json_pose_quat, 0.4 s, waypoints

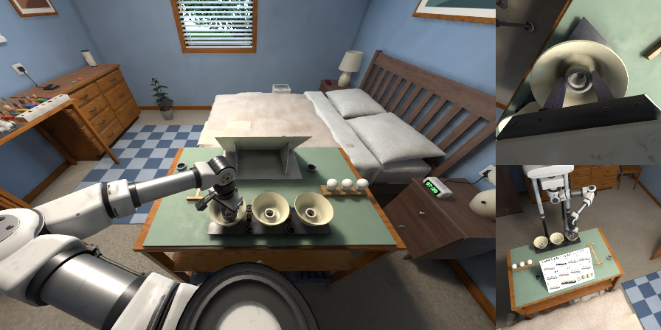R 564 73 101, 0 0 -100, 59 81 0, 48. Base. Head 0 45. Camera 251 0 657, 71 0 -71, 0 -100 0
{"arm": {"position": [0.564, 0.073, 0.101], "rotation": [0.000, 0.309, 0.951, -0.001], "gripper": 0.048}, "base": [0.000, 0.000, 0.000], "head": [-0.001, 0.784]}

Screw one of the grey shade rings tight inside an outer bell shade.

{"arm": {"position": [0.564, 0.072, 0.100], "rotation": [0.000, 0.335, 0.942, -0.001], "gripper": 0.064}}
